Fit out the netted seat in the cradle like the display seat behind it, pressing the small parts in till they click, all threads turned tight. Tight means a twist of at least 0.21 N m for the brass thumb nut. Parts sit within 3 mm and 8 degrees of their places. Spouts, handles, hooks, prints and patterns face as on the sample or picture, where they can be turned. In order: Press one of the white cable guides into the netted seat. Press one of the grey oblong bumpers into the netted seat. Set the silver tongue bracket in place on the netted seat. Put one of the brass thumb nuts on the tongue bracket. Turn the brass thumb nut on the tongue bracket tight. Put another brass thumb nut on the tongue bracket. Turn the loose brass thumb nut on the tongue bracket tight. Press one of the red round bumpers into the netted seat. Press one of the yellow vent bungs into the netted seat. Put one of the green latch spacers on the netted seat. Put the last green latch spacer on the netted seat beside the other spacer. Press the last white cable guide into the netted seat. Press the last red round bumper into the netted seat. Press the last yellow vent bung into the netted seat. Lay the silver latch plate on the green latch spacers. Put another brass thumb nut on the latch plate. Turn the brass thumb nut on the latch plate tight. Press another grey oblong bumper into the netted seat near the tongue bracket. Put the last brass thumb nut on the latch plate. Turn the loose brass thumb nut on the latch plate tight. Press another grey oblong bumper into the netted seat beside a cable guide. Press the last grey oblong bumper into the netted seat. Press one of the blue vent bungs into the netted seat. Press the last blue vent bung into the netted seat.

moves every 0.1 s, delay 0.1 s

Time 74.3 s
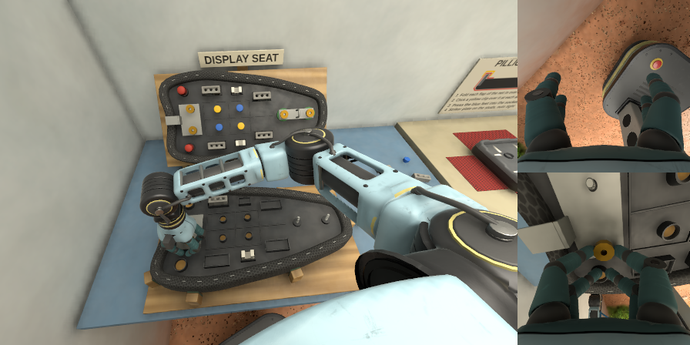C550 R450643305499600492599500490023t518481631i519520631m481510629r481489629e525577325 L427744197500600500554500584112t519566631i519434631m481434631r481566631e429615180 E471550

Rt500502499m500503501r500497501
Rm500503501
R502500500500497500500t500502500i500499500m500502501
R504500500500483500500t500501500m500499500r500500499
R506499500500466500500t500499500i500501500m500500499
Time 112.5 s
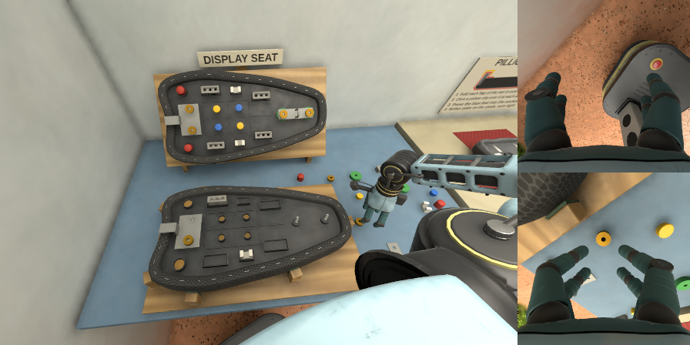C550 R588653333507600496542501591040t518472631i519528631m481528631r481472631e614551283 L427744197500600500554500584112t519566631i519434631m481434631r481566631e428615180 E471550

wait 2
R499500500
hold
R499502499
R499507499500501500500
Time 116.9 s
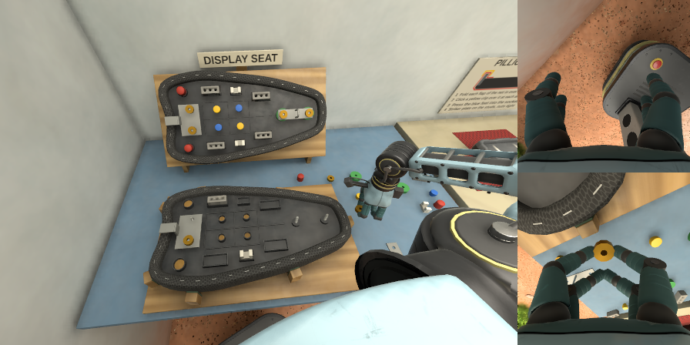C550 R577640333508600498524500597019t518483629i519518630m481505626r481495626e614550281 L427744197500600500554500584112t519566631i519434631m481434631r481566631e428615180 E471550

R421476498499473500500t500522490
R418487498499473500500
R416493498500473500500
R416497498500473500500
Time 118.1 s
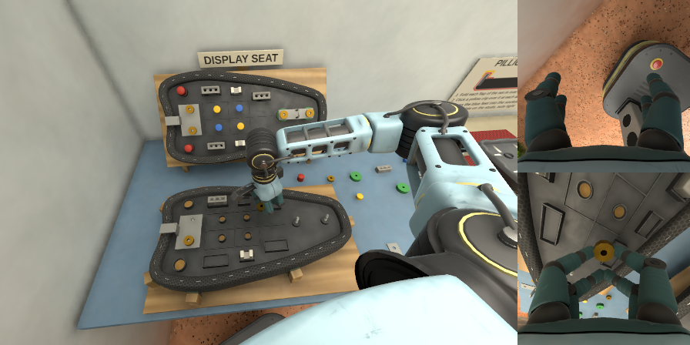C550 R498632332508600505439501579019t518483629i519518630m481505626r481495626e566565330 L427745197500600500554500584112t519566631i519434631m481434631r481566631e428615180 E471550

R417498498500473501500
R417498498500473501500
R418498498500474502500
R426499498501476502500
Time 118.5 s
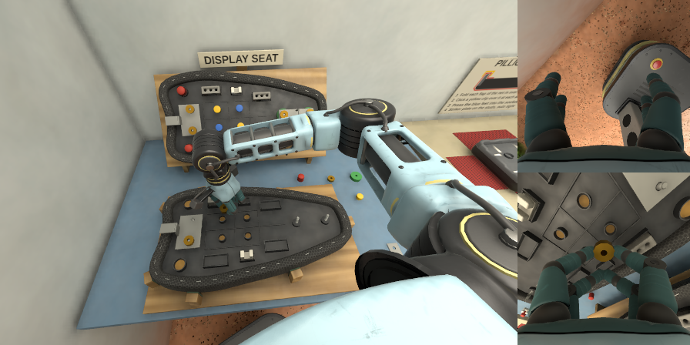C550 R471632331507600506418502557019t518483629i519518630m481505626r481495626e540567332 L427745197500600500554500584112t519566631i519434631m481434631r481566631e428615180 E471550

R437502498501480502500
R457510499501486502500
R475518500
R490521501500496501500
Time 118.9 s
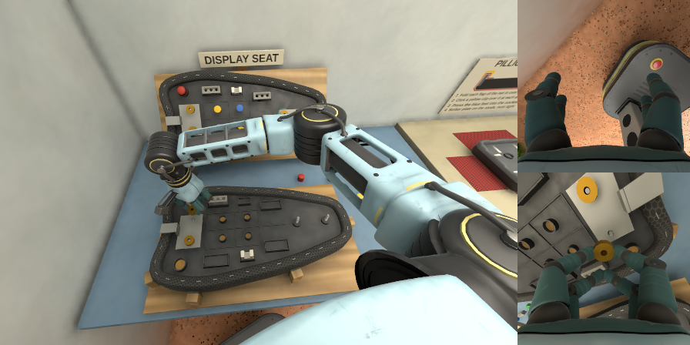C550 R451633331504600507408501539019t518483629i519518630m481505626r481495626e524568328 L427745197500600500554500584112t519566631i519434631m481434631r481566631e429615180 E471550

R498518501
R501512501
hold
hold
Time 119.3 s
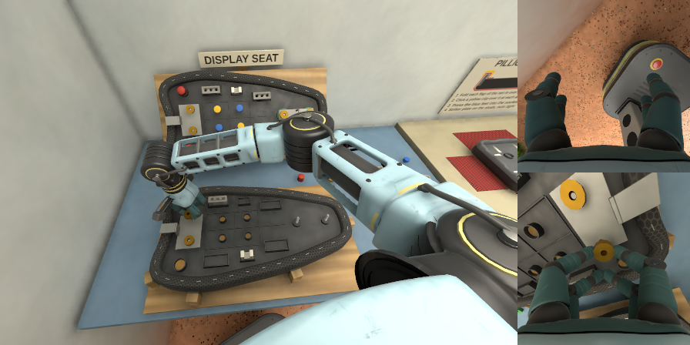C550 R449639331504600507407501537019t518483629i519518630m481505626r481495626e522570327 L427745197500600500554500584112t519566631i519434631m481434631r481566631e429615180 E471550

hold
hold
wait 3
R503499500
hold
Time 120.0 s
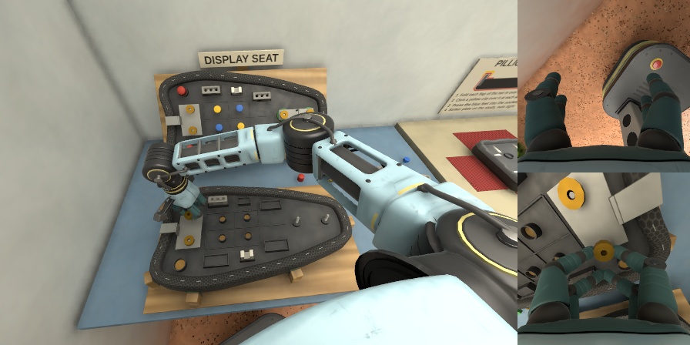C550 R449640331504600507407501537019t518483629i519518630m481505626r481495626e523570327 L427745197500600500554500584112t519566631i519434631m481434631r481566631e429615180 E471550

hold
Rt501521491i500462475
R501500499
hold
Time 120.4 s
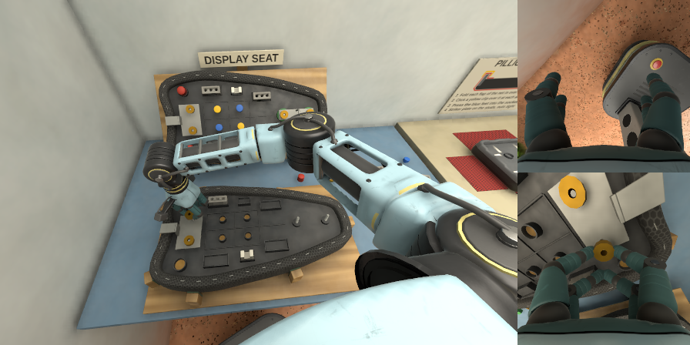C550 R450639331504600508407501537019t519482630i519518630m481505626r481495626e523570327 L427745197500600500554500584112t519566631i519434631m481434631r481566631e429615180 E471550

hold
R502500499t499522490i500463476m500479486r500521486
R502501499
R502504500
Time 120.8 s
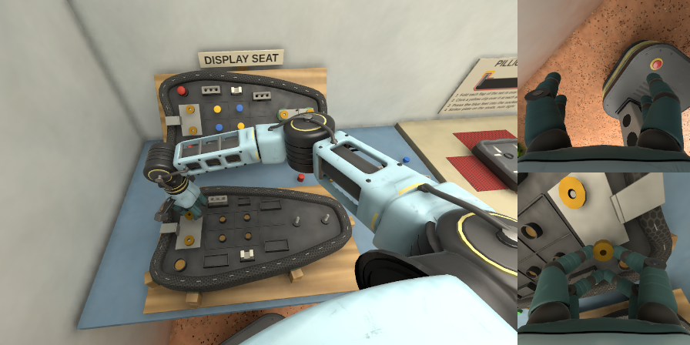C550 R450640331504600508407501537019t519482630i519517630m481505626r481495626e523570327 L427745197500600500554500584112t519566631i519434631m481434631r481566631e429615180 E471550

R502505500
R502506500
R501506499
R501507499
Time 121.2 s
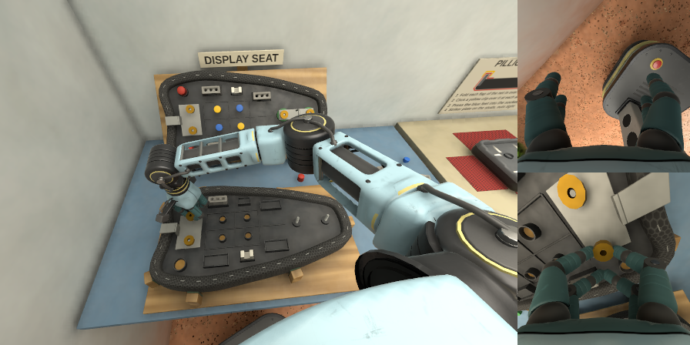C550 R450642331504600507407501537019t518482630i519517630m481505626r481495626e523571327 L427745197500600500554500584112t519566631i519434631m481434631r481566631e429615180 E471550

R501506499
R502505500
hold
hold
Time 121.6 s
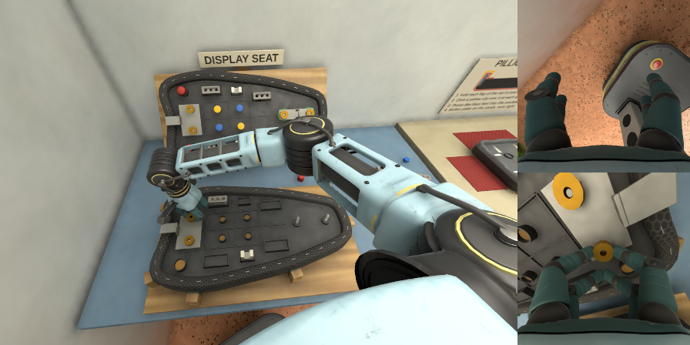C550 R450643331504600508407501537019t518482630i519517630m481505626r481495626e523572326 L427745197500600500554500584112t519566631i519434631m481434631r481566631e429615180 E471550

hold
R503499498500515500500t501518493i500467481m500483490r500517490
R505498496500531500500t501516494i500470483m500486492r500514492
R507498494500549500500t501514495i500472486m500488494r500511494
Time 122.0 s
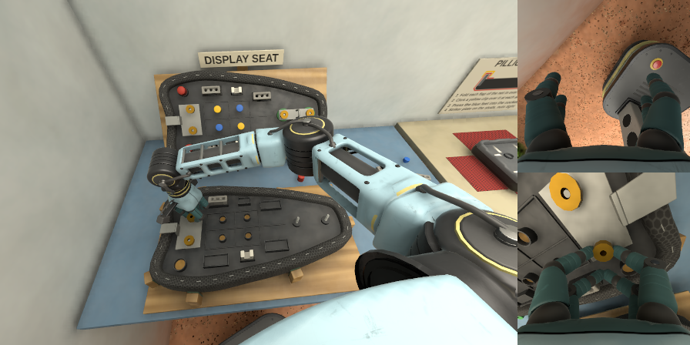C550 R450643331504600507410500544020t518482630i519517630m481505626r481495626e523572326 L427745197500600500554500584112t519566631i519434631m481434631r481566631e429615180 E471550

R508499492500560500500t500513496i500474487m500490495r500509495
R507499490500568500500t500512496i500476488m500492495r500508496
R506499489500571500500t500511497i500477490m500493497r500507497
R504499488500572500500t500510497i500479490m500494497r500505497
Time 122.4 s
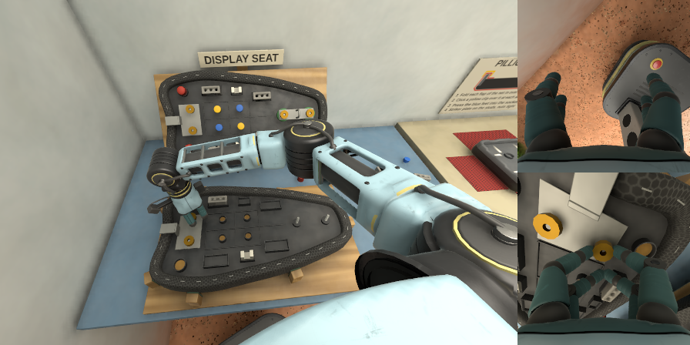C550 R453643329508600503456500590020t519481630i519518630m481506626r481494626e524573326 L427745197500600500554500584112t519566631i519434631m481434631r481566631e429615180 E471550

R501499488500571500500i500480491m500495498r500505498
R500499489500565500500t500509498i500481492m500496498r500503499
R499499491500553500500t500506498i500486494m500497499r500502499
R500499496500522500500t500502499i500495498m500499499r500501499
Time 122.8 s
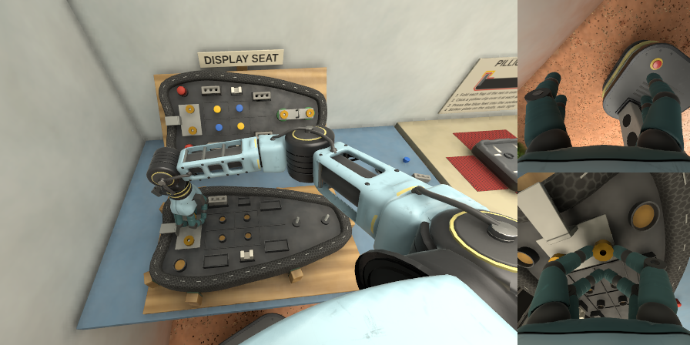C550 R453643325508600496538500593021t518481631i519518630m481506627r481493627e524576325 L427745197500600500554500584112t519566631i519434631m481434631r481566631e429615180 E471550

R501499500500490500500t500499500i500501500m500501500r500499500
R502499505500460500500t500497500i500503500m500503500r500497500
R502499508500442500500t500495500i500504500m500505500r500495500
R500499510500433500500t500494500i500506500m500512502r500489502
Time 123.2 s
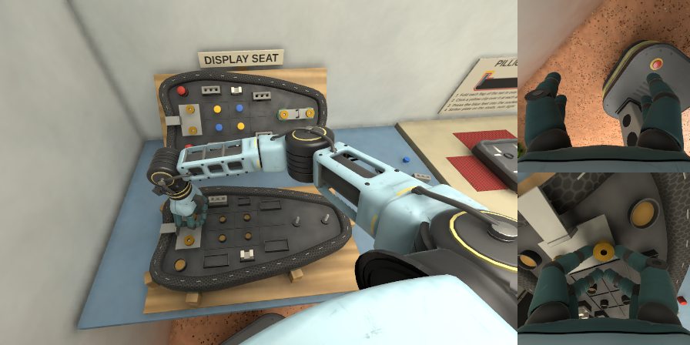C550 R453643326508600498520500598026t518479631i519521630m481508627r481491627e524576325 L427745197500600500554500584112t519566631i519434631m481434631r481566631e429615180 E471550

R499500510500430500500t500498500m500513503r500488503
R497499509500428500500i500502501m500512504r500489504
R496499508500429500500t500504501i500497501m500502503r500498503
R495499506500435500500
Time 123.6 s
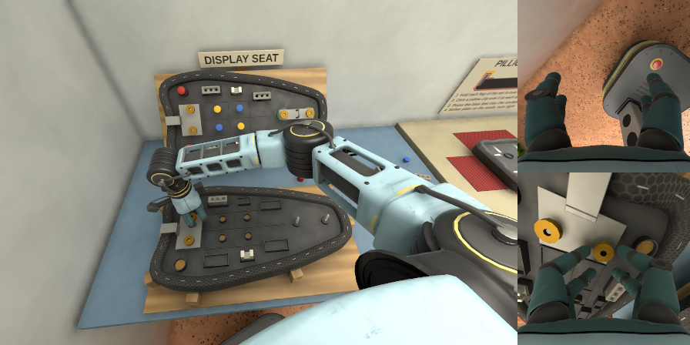C550 R452643330507600504445501583034t518475631i519525631m481521630r481480630e523573326 L427745197500600500554500584112t519566631i519434631m481434631r481566631e429615180 E471550

R495499505500448501500t500505500i500496500
R499500502500478500500t500504500i500495500m500498500
R503500499500511500500t500505498i500494498m500494498r500506498
R506499496500540500500t500511496i500484495m500483494r500517494
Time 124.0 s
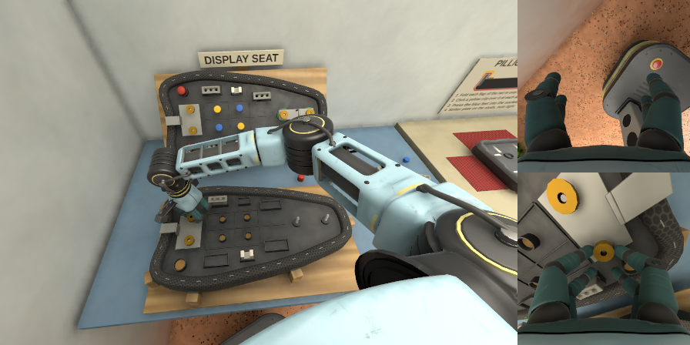C550 R451643331504600507412500548024t518480631i519521631m481518631r481482631e523571327 L427745197500600500554500584112t519566631i519434631m481434631r481566631e429615180 E471550

R507499494500558500500t500516493i500477490m500477489r500523489
R507499492500567500500i500478491m500482492r500518492
R506499490500571500500t500514495i500481492m500491496r500509496
R503499489501572500500t500511497i500484494m500495498r500505498
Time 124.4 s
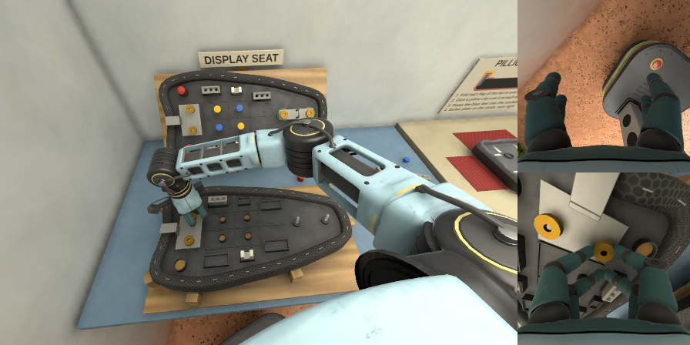C550 R453643329508600503457501590021t518482630i519519630m481506627r481494627e523573326 L427745197500600500554500584112t519566631i519434631m481434631r481566631e429615180 E471550

R502499489501571500500t500509497i500486495m500497499r500503499
R500499490500565500500t500508498i500489496m500499500r500501500e502511497
R499499492500552500500t500505499i500492498m500500501r500500501
R500499497500522500500t500502500i500497500m500499500r500501500
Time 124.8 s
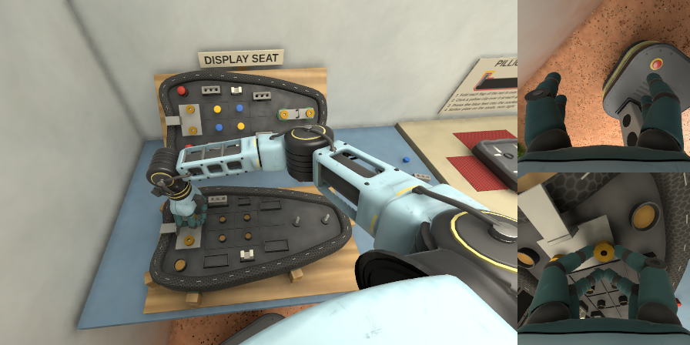C550 R453643325508600497538500593022t518481631i519519631m481507628r481493628e524576325 L427745197500600500554500584112t519566631i519434631m481434631r481566631e429615180 E471550

R502499501500489500500t500499500i500501500m500500499r500500499
R503499505500460500500t500497499i500503499m500502499r500498499
R503500508500442500500t500495500i500504500m500505500r500495500
R501500510500433500500t500494500i500506500m500512502r500487502
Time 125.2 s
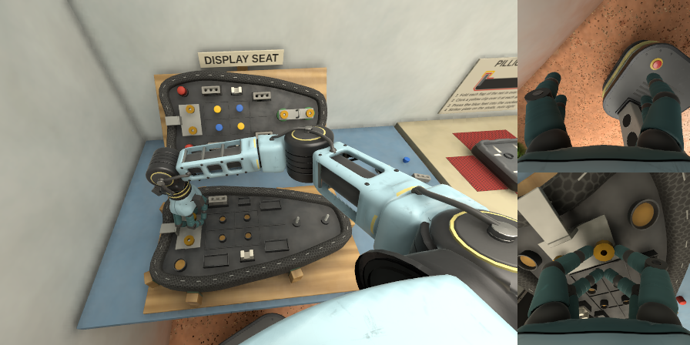C550 R453643327509600499511500599028t518478631i519522631m481509627r481491627e524575326 L427745197500600500554500584112t519566631i519434631m481434631r481566631e429615180 E471550

R499500510500430500500t500497500i500503500m500513503r500486503
R497499509500429500500t500499500i500501500m500512503r500488503
R496499508500429500500t500504500i500495500m500501502r500499502
R495499507500435500500i500496500m500498501
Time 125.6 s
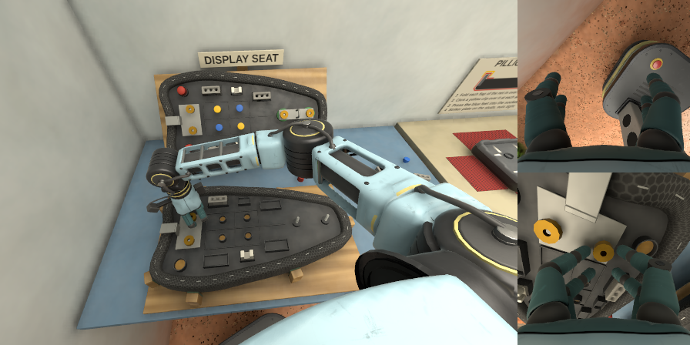C550 R452643330507600505437500578032t518476631i519524631m481521631r481478631e523572326 L427745197500600500554500584112t519566631i519434631m481434631r481566631e429615180 E471550

R496499505500448500500t500504500i500496500
R499500502500478500500t500504500i500496500
R502499499500511500500t500510497i500484495m500484494r500516494
R506499496500540500500t500523490i500466482m500466481r500534481
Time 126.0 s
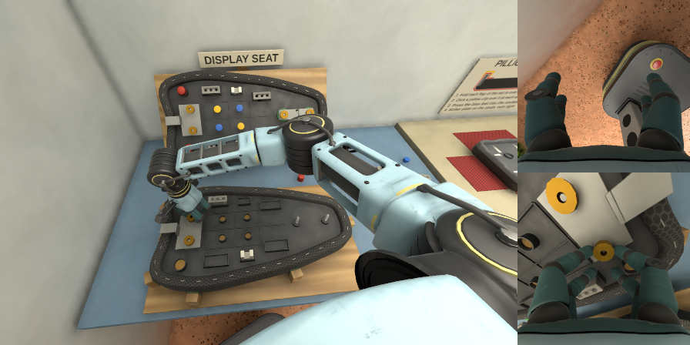C550 R451643331505600507414500551023t518480631i519520631m481515630r481484630e523571327 L427745197500600500554500584112t519566631i519434631m481434631r481566631e429615180 E471550

R507499493500558500500t500530484i500457471m500459471r500540471
R507499491500567501500t500524488i500463478m500476484r500524484
R506499490500571500500t500521491i500469484m500481489r500519489
R503499489500572500500t500517493i500473487m500485492r500515492
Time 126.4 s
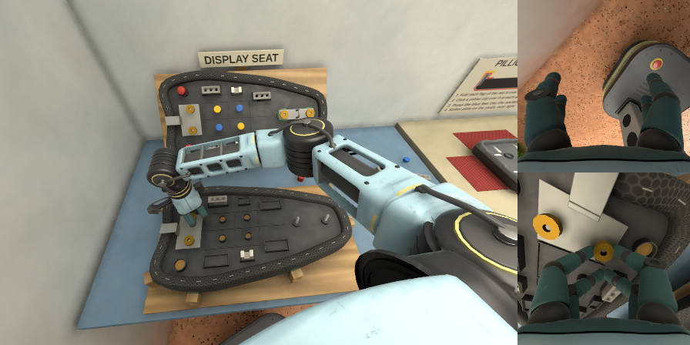C550 R453644329508600504457500590020t518482630i519518630m481505626r481495626e523572326 L427745197500600500554500584112t519566631i519434631m481434631r481566631e429615180 E471550

R501499489500571500500t500515494i500476489m500488494r500512494e502512497
R500499490500564500500t500513496i500479492m500490496r500510496
R499499492500552500500t500509497i500484494m500493497r500507497
R500499496500522500500t500503499i500494498m500498499r500502499
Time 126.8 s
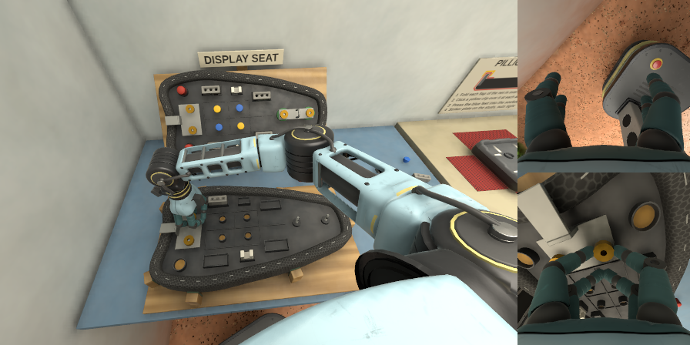C550 R453643325508600497537500593021t518481630i519519631m481506627r481494627e524576325 L427744197500600500554500584112t519566631i519434631m481434631r481566631e428615180 E471550

R502499501500490500500t500499500i500501500m500501500r500499500
R503499505500460501500t500497500i500503500m500503500r500497500
R502499508500442501500t500495500i500504500m500504500r500496500
R501500509500433500500t500494500i500506500m500512502r500488502
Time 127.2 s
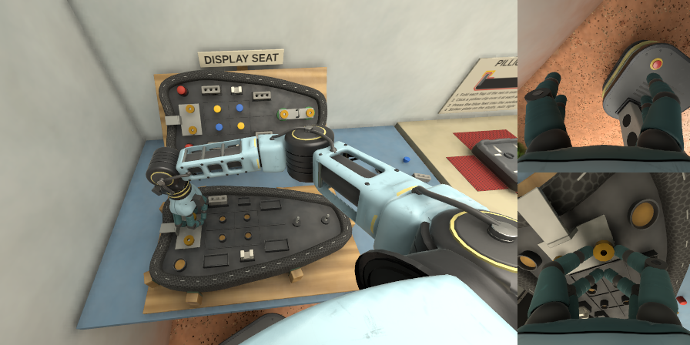C550 R453643327508600499511500599027t518478630i519522631m481508627r481491627e524575326 L427744197500600500554500584112t519566631i519434631m481434631r481566631e428615180 E471550

R499500510500429500500t500497501i500503500m500514503r500487503
R497499510500428500500m500512503r500488503
R496499508500429500500t501504500i500496500m500502502r500498502
R495499507500436500500t501505500
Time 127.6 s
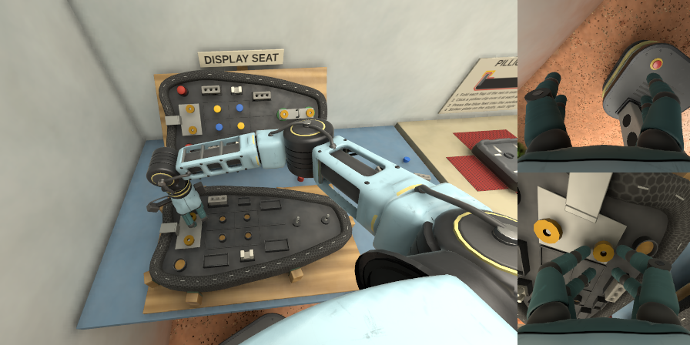C550 R452643330507600504445500583034t518475631i519525631m481521630r481479630e523573326 L427744197500600500554500584112t519566631i519434631m481434631r481566631e429615180 E471550

R496499504500448500500t500505500i500496500
R499500502500478500500t500504500i500496500
R503499499500511500500t500509497i500485495m500486495r500514495
R506499496500540500500t500520491i500469485m500469484r500531484
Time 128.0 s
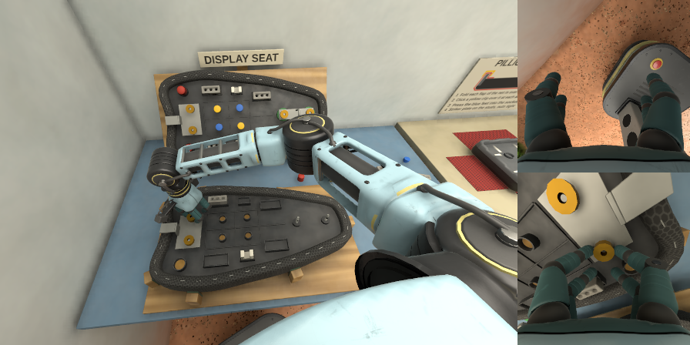C550 R451643331505600507414500551024t519480631i519520631m481516630r481484630e523571327 L427744197500600500554500584112t519566631i519434631m481434631r481566631e428615180 E471550

R507500494500558500500t500526486i500461476m500463476r500537476
R507499491500567500500t500521490i500467482m500479487r500521487
R505499490500571500500t500519492i500471486m500483491r500517491
R503499489500572500500t500516494i500474488m500486493r500514493
